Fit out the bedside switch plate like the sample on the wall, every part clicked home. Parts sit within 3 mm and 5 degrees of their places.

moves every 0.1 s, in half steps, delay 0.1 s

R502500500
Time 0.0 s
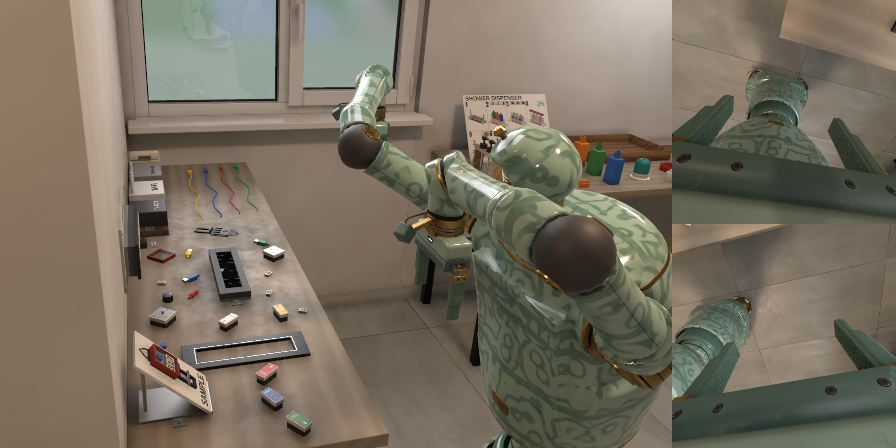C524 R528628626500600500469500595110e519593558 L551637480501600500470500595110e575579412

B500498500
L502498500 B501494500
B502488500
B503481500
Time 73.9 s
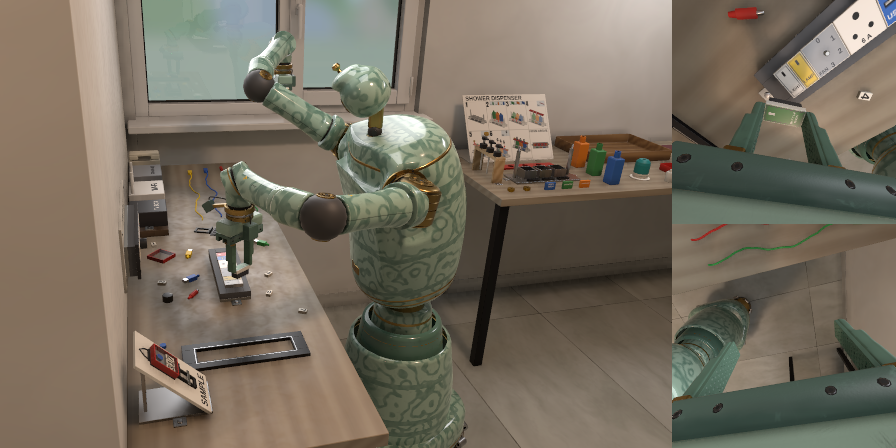C524 R463628768500600500471500596110e453593700 L453680584500600499563501577044e500620530

L458500622500548500500
L458500620500546502500
L462498614500544502500
L465502602502540502500
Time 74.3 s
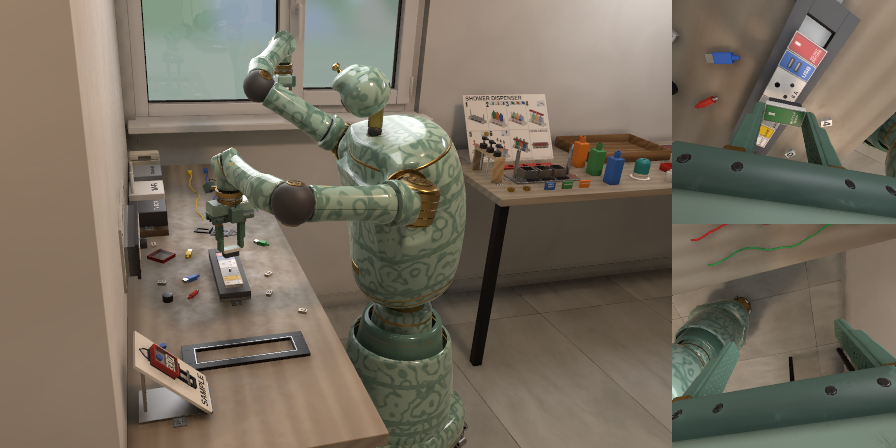C524 R463628768500600500471500596110e453593700 L444680610501600499586500551044e485622551

L472514577502530502500
L481528551500522502500
L489528527500512502500
L497522510
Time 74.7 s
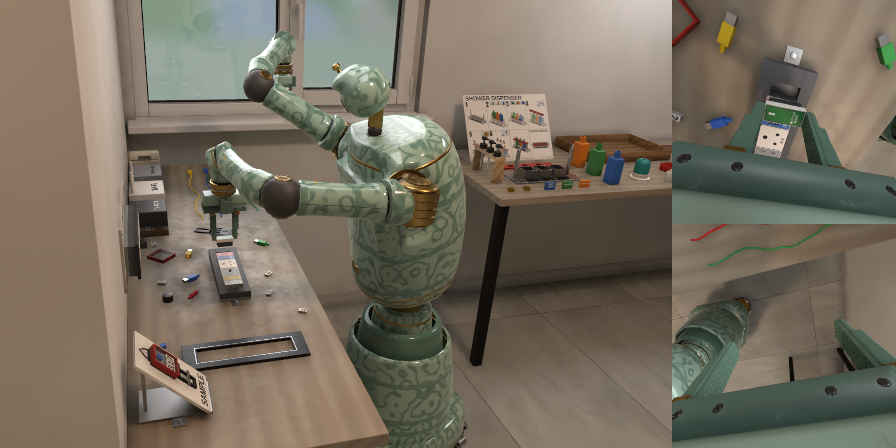C524 R463628768500600500471500596110e453593700 L437683627500600499596500529044e479627568

L500512502
hold
hold
hold
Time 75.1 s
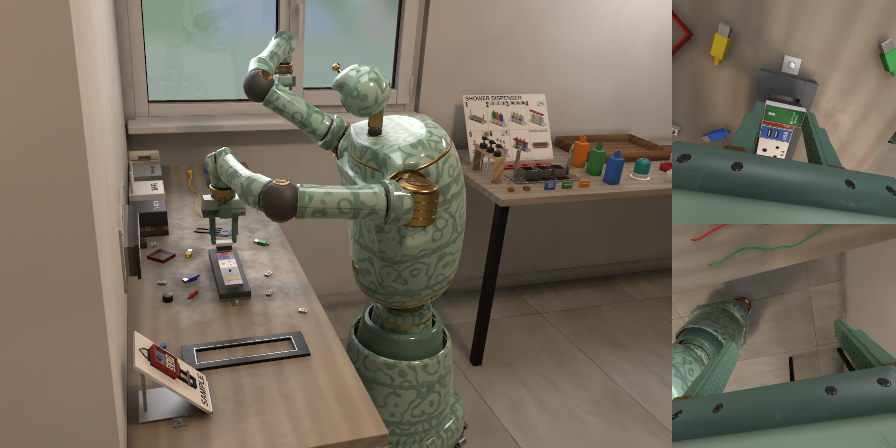C524 R463628768500600500471500596110e453593700 L437686629500600500596500528044e478629569

L500500498
L500502498
L500508498
L502514498
L502518500
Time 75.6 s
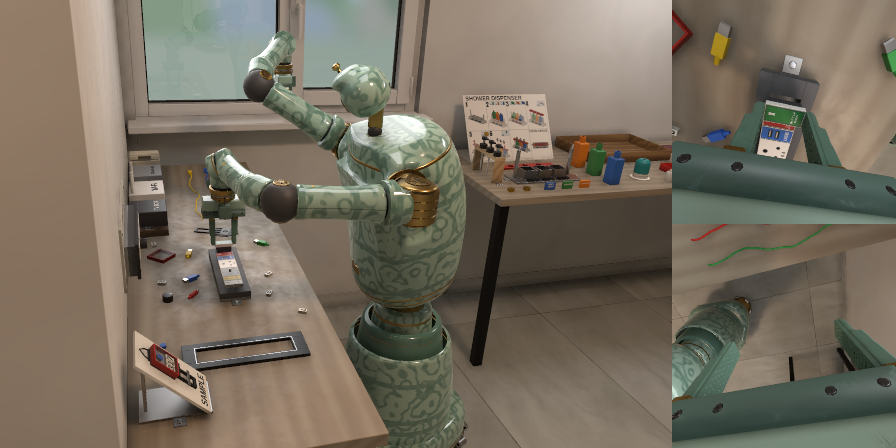C524 R463628768500600500471500596110e453593700 L437687628500600500596500528044e478630569

L502518500
L500516500
L500512498
L500510498
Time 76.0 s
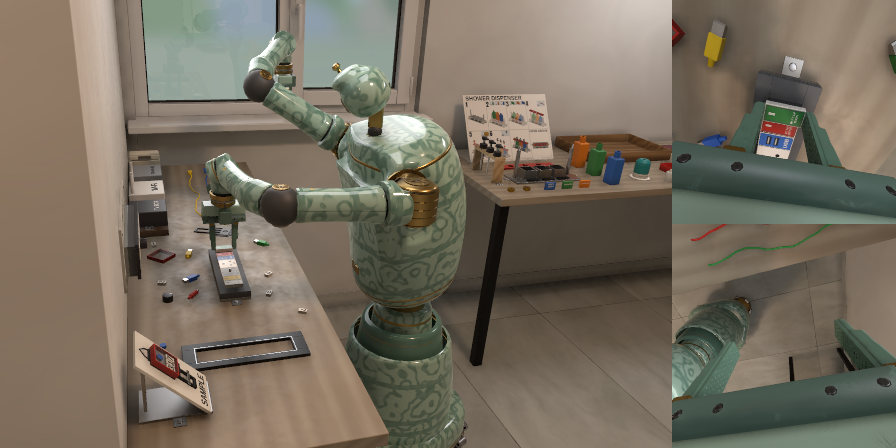C524 R463628768500600500471500596110e453593700 L437690628500600500596500528044e478632569

hold
hold
L502504498500500500500
hold
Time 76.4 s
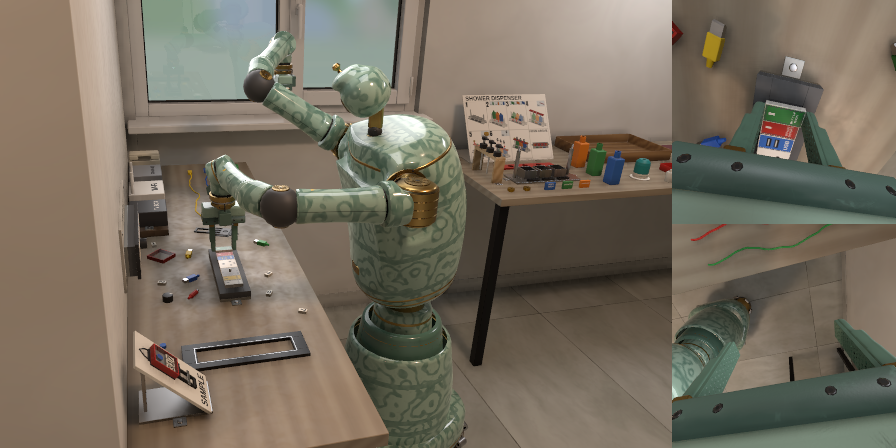C524 R463628768500600500471500596110e453593700 L437691628500600500596500528044e478633569

L502506498
L502514500
L500524500
L500530500
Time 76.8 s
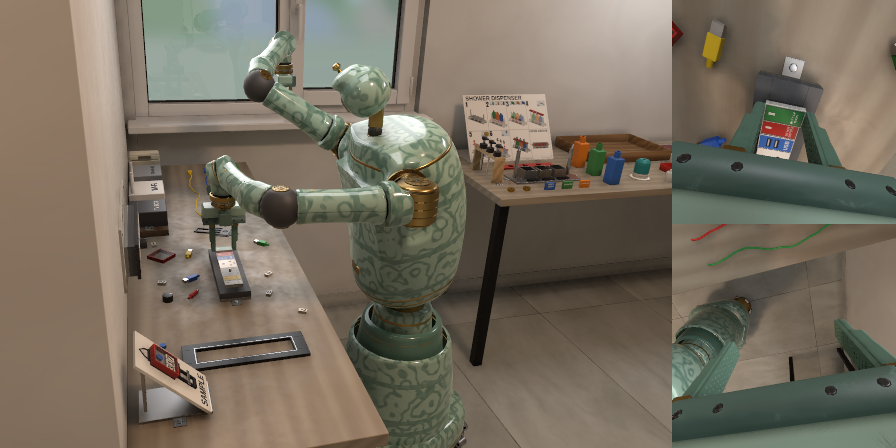C524 R463628768500600500471500596110e453593700 L437691628499600500596501528044e478633569

L500532498
L500530498
hold
hold
